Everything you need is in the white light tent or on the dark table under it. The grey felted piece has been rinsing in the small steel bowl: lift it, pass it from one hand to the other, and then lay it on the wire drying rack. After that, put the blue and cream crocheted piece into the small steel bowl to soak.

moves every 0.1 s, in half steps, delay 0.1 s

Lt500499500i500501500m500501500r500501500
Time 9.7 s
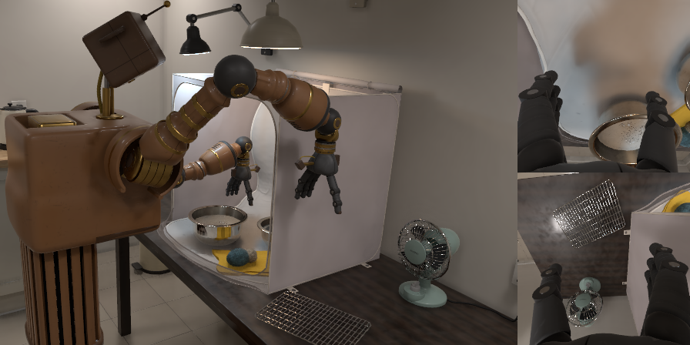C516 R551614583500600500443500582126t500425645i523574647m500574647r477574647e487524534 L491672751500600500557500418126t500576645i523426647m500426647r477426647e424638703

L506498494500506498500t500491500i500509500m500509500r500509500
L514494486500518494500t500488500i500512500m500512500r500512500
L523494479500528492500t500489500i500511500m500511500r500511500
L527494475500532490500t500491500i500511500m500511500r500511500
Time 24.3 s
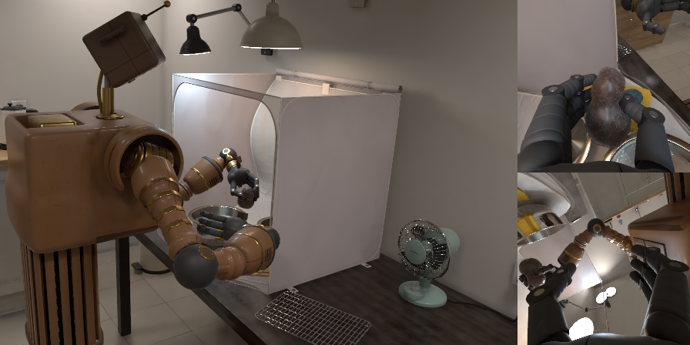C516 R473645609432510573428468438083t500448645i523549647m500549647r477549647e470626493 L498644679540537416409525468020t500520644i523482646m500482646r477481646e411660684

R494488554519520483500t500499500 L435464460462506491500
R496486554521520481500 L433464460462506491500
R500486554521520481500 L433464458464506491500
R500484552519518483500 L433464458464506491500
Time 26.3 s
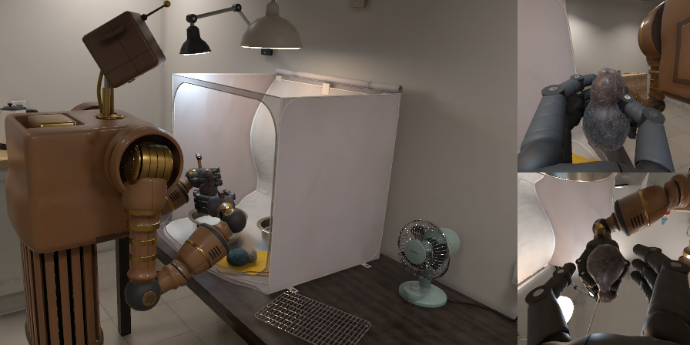C516 R466639654462498592408513462086t500447645i523551647m500551647r477551647e427677554 L463625658533474409409516462020t500520644i523482646m500482646r477481646e382675664

R491500518
hold
hold
hold
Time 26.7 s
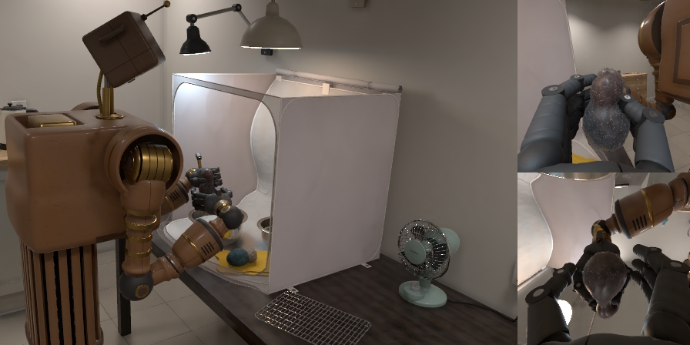C516 R463639659462498592408513462086t500447645i523551647m500551647r477551647e421677564 L463625658533474409409516462020t500520644i523482646m500482646r477481646e382675664

Rt500505500i500496500m500496500r500496500
Rt500513500i500488500m500488500r500488500
Ri500488500m500488500r500488500
Ri500488500m500488500r500488500
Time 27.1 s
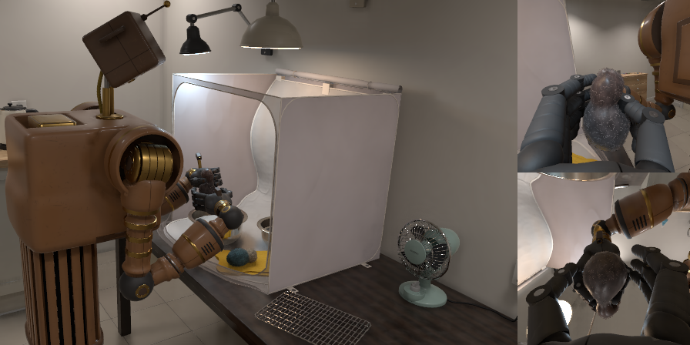C516 R463639659462498592408513462078t500451645i523546647m500546647r477546647e421677563 L463625658533474409409516462020t500520644i523482646m500482646r477481646e382675664

Rt500505500i500488500m500488500r500488500
Rt500504500i500488500m500488500r500488500
Rt500511500i500495500m500495500r500495500 Li500504499
Rt500512500i500495500m500495500r500495500
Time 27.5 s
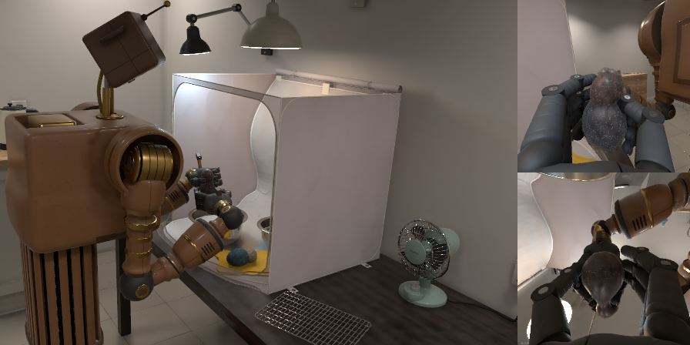C516 R463639659462498592408513462055t500460645i523532647m500532647r477533647e421677563 L463625658533474409409516462020t500520643i523482646m500482646r477481646e382675664

Rt500502500i500498500m500498500r500497500
Rt500506498i500494499m500493499r500493499
Rt500511497i500491498m500489498r500489498
Rt500514497m500489498r500489498
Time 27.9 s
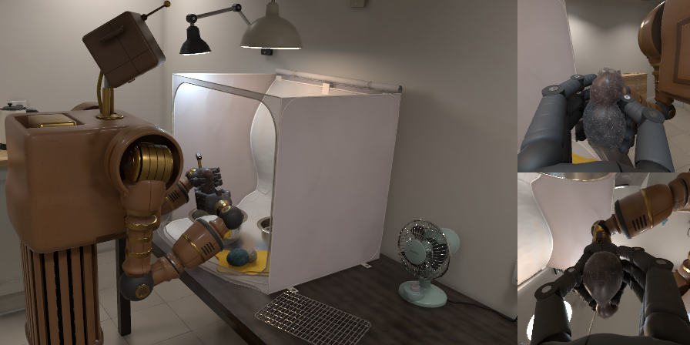C516 R463639659462498592408513462046t500466645i523526646m500529647r477530647e421677563 L463625658533474409409516462020t500520643i523482646m500482646r477481646e382675664

Ri500494499m500491498r500490498 Lm500504499
Rt500511498i500495500m500491499r500491499
Rt500508498
Rt500505499i500498500m500493499
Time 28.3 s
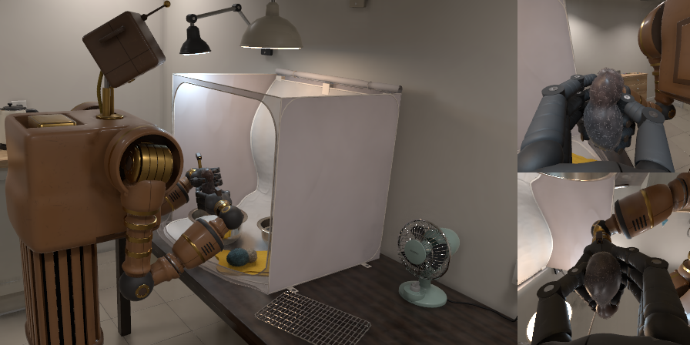C516 R463639659462498592408513462035t500472644i523519645m500524646r477525646e421677563 L463625658533474409409516462019t500519643i523482646m500482646r477481646e382675664

Rt500503499i500499500r500494499
Rt500502500m500496499r500495499
Rt500501500i500501500r500496499
Rt500501501i500501501m500497500
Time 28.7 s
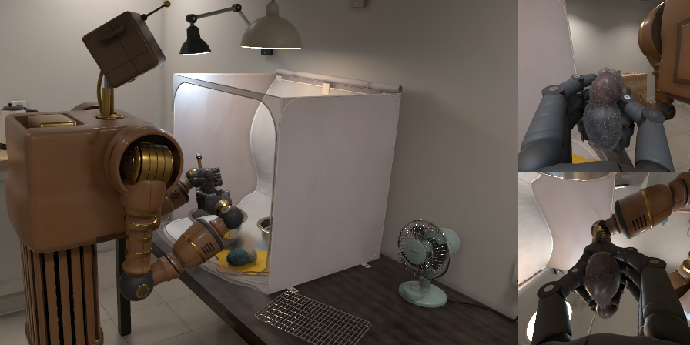C516 R463639659462498592408513462034t500471644i523518645m500523647r477524647e421677563 L464625658533474409409516462019t500519643i523482646m500482646r477481646e382675664

Rt500501500
Rt500501500r500497500
hold
Ri500501500m500497499
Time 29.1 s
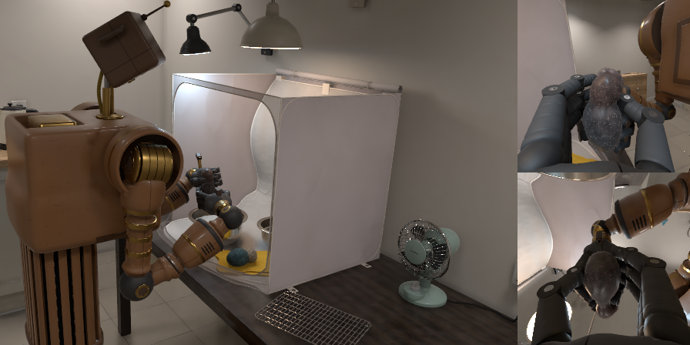C516 R463639659462498592408513462037t500469645i523519646m500524647r477525647e421677563 L464625658533474409409516462019t500519643i523482646m500482646r477481646e382675664

hold
Rt500502500
hold
hold
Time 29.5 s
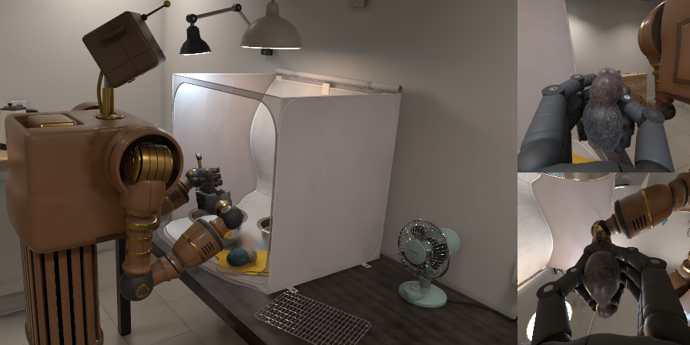C516 R463639659462498592408513462038t500469645i523520646m500524647r477525648e421677563 L463625658533474409409516462019t500519643i523482646m500482646r477481646e382675664

Rt500502499
Lt500496499i500502500m500502500r500503500
Lt500508501i500490501m500490501r500491501
Lt500525502i500476501m500477501r500476501
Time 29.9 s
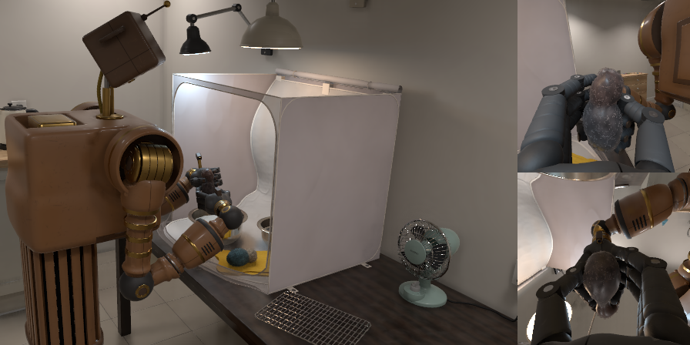C516 R463639659462498592408513462039t500468645i523520646m500524647r477525648e421677563 L463625658533474409409516462021t500520644i523481646m500481647r477480647e382675664

Lt500531502i500472501m500474501r500476501
Lt500527500i500475499m500475499r500476499
Lt500516499i500486499m500485499r500486499
Lt500507499r500493499
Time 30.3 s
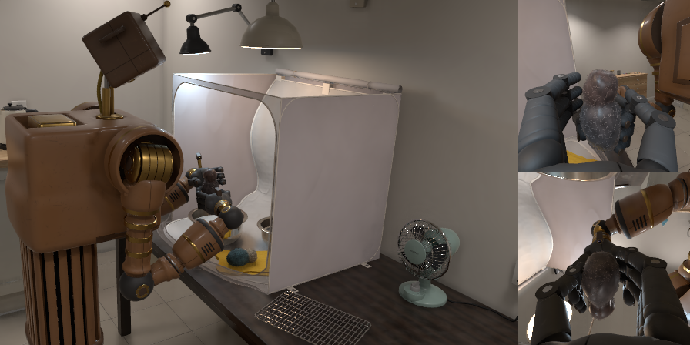C516 R463639659462498592408513462039t500467645i523520646m500524647r477524648e421677563 L463625658533474409409516462072t500546646i523455648m500456648r477456648e382675664

Rt500503500
hold
hold
hold
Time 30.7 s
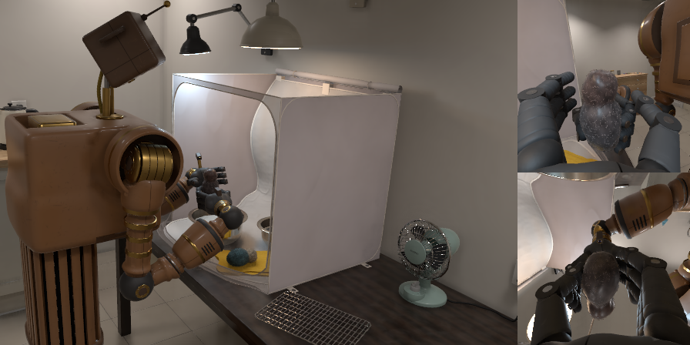C516 R463639659462498592408513462039t500467645i523520646m500524647r477524647e421677563 L463625658533474409409516462085t500552645i523449647m500449647r477449647e382675664

hold
hold
hold
hold
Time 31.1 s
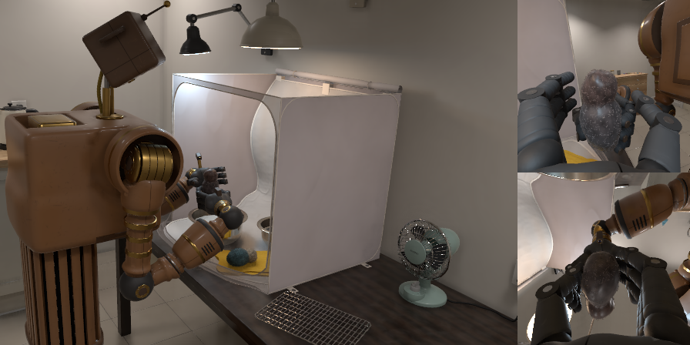C516 R463639659462498592408513462039t500467645i523520646m500524647r477524647e421677563 L463625658533474409409516462086t500552645i523449647m500449647r477449647e382675664

hold
L498500504
L494504514
L491506524
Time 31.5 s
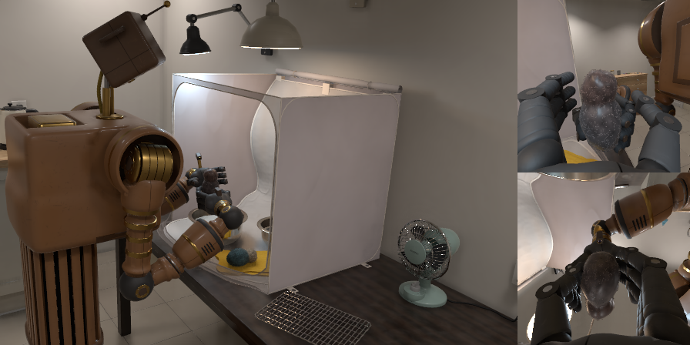C516 R463639659462498592408513462039t500467645i523520646m500524647r477524647e421677563 L463625659533474409409516462086t500552645i523449647m500449647r477449647e381676666

L487510536
L481512543
L475514549
L473514547
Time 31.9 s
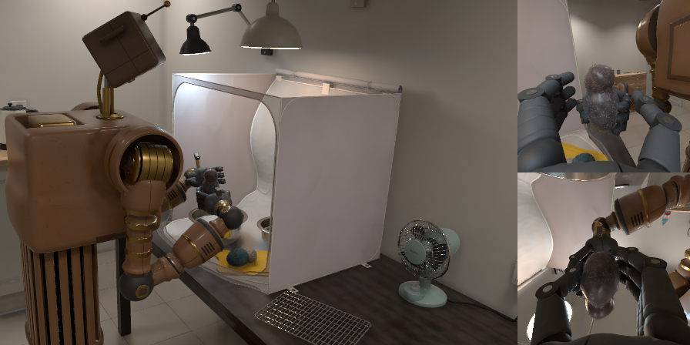C516 R463639659462498592408513462039t500467645i523520646m500524647r477524647e421677563 L461627666533474409409516462086t500552645i523449647m500449647r477449647e376676674

L473512539
L479510527
L490506512
hold
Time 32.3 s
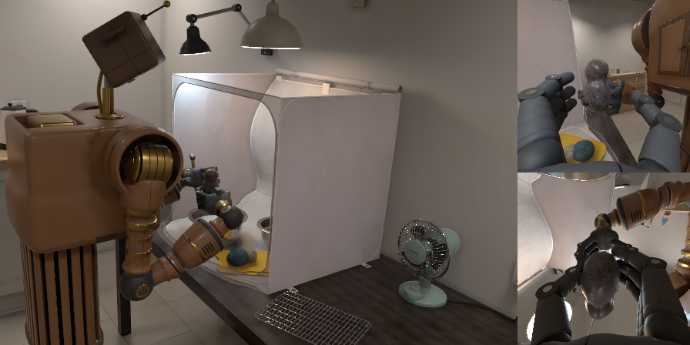C516 R463639659462498592408513462039t500467645i523520646m500524647r477524647e421677563 L455630675533474409409516462086t500552645i523449647m500449647r477449647e367674684

L500498498
hold
hold
R503504482492498498500
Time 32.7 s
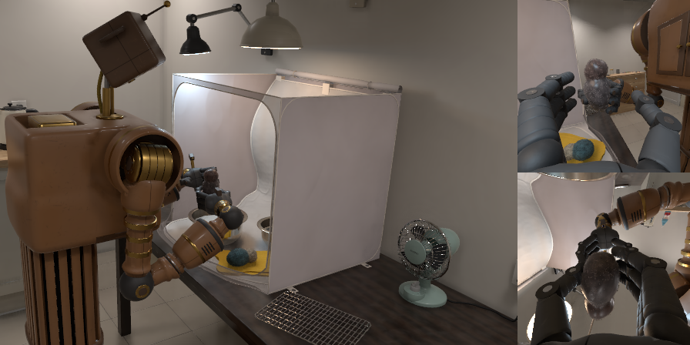C516 R463639659462498592408513462039t500467645i523520646m500524647r477524647e421677563 L455630675533474409409516462086t500552645i523449647m500449647r477449647e367674684

R507512460484496496500t500506499i500498500m500496499r500496499
R516518442478494493500t500507499m500495499r500495499
R520524435472494491500
R522526433468494489500
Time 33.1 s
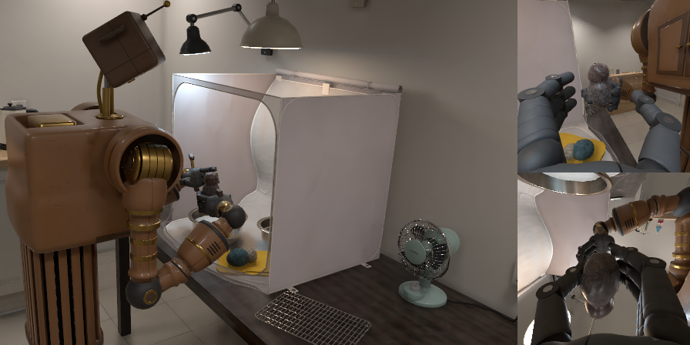C516 R466642650459512590410511457037t500468645i523519646m500523647r477524647e437675543 L455630675533474409409516462086t500552645i523449647m500449647r477449647e367674684

R524526435468494489500
R524524433468494487500
R524524431466494487500t500504499
R522526431466494489500m500497499r500497499
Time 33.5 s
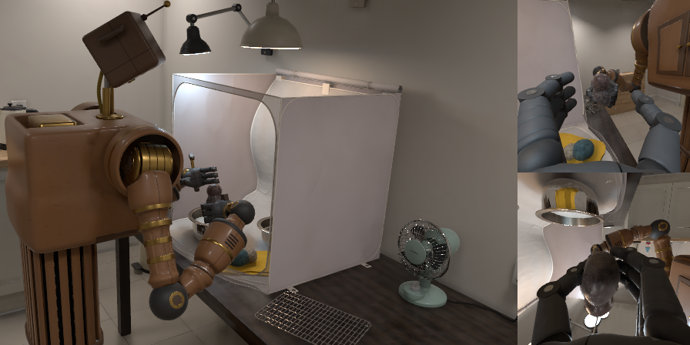C516 R470648637457535584413508452036t500469645i523518646m500523647r477523647e453665523 L455630675533474409409516462086t500552645i523449647m500449647r477449647e367674684

R520526433466492491500t500503499i500501500
R520524435466492491500
R518524432464492493500
R516524430464492493500t500505499i500499500m500496500r500496499
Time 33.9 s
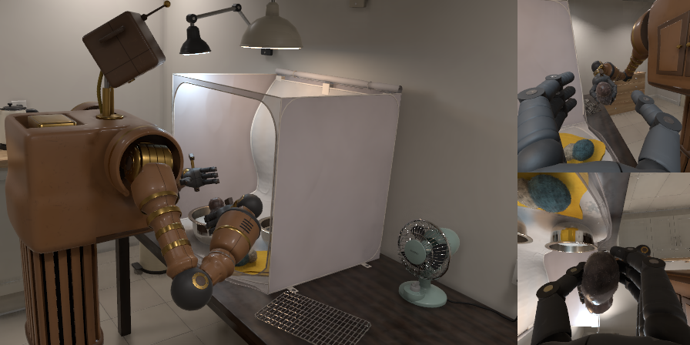C516 R476655619457561567416500446037t500469645i523519646m500523647r477523647e472639502 L455630675533474409409516462086t500552645i523449647m500449647r477449647e367674684

R518524430464492493500t500506499
R518524430464492493500
R520524429464490493500m500496499
R524522427464490493500t500505499m500497499
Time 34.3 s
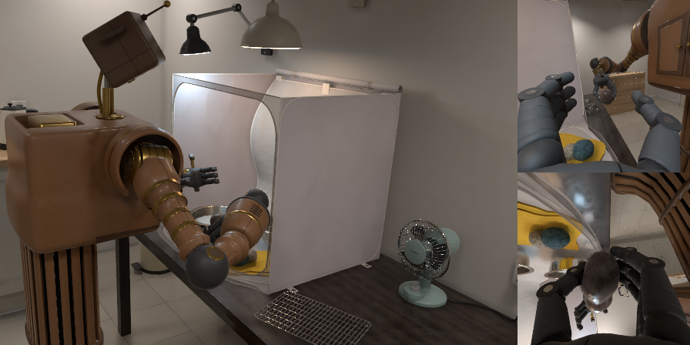C516 R480661604457578545419489442035t500469645i523518646m500522647r477523647e479622496 L455630675533474409409516462086t500552645i523449647m500449647r477449647e368674684

R528522425464490493500t500504499
R536524423466490491500t500503499i500501500r500497499
R546524421466492489500t500502500m500498499
R558524426468492485500
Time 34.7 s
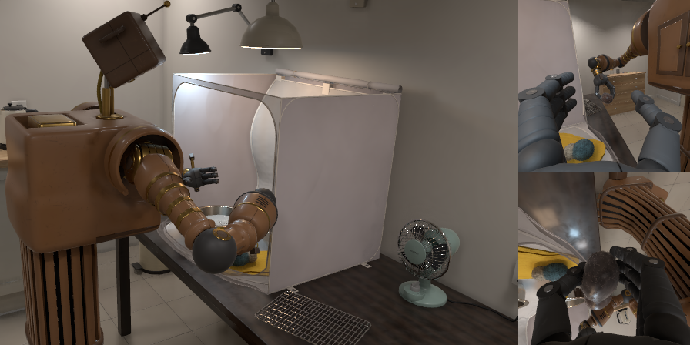C516 R486666589459588523422480440035t500469645i523518646m500522647r477523647e481614494 L455630675533474409409516462086t500552645i523449647m500449647r477449647e368674684

R568524432472492483500t500504499m500497499
R578522438477494481500t500506499i500499500r500496499
R586522444481496481500
R589520453485498480500
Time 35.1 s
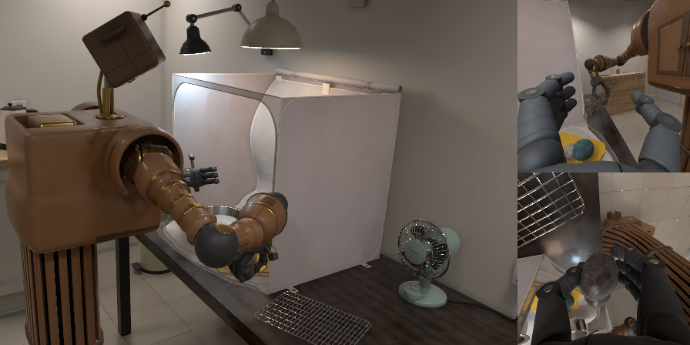C516 R503672572470596500423476441036t500469645i523518646m500522647r477523647e482614495 L455630675533474409409516462086t500552645i523449647m500449647r477449647e367674684

R593518461487498478500
R597516465489498476500t500504499
R597516469493500476500t500503499i500501500
R599514471495500476500r500497499
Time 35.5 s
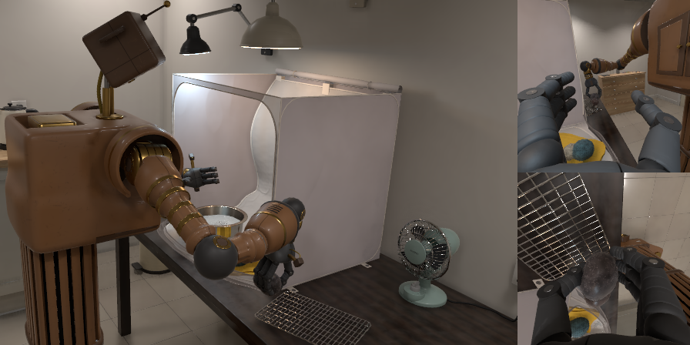C516 R521675563484598492420482442035t500470645i523518646m500522647r477523647e482622498 L455630675533474409409516462086t500552645i523449647m500449647r477449647e367674684

R601512475495500476500
R601512477495500474500
R597514479495500476500t500505499i500499500m500496499r500496499
R572530484495500482500t500506499
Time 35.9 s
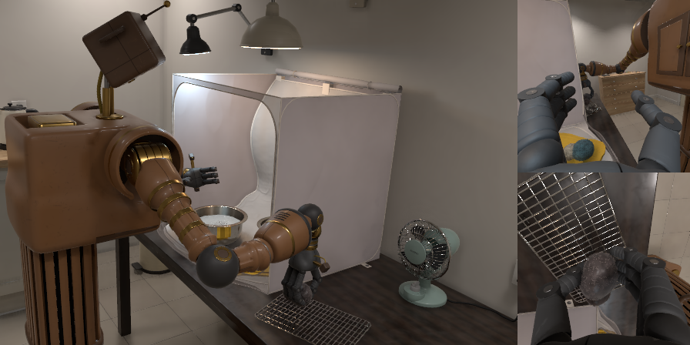C516 R543679557500599488418493443036t500469645i523519646m500522647r477523647e483630504 L455630675533474409409516462086t500552645i523449647m500449647r477449647e367674684

R542548493496498488500
R518550499500498492500
R506540500
R500522502t500503500m500497500
